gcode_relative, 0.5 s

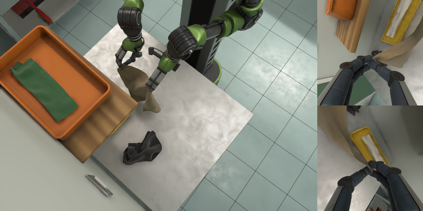R 448 -51 1023, 69 -2 -73, 65 -44 62, 0, tips 0 -3 145, 12 4 147, -12 3 146. L 469 142 1148, 78 -4 -63, -61 -25 -75, 0, tips 0 6 145, 12 -3 147, -12 -4 147. Base. Camera 729 413 2141, -21 -19 -96, -66 75 0

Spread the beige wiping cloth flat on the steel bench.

T1 G91 G1 X15.1 Y-33.5 Z25.4 A-13.1 B0.3 C4.7 S0.0
T2 G91 G1 X5.7 Y-5.1 Z-26.9 A7.0 B1.5 C-4.2 S0.0
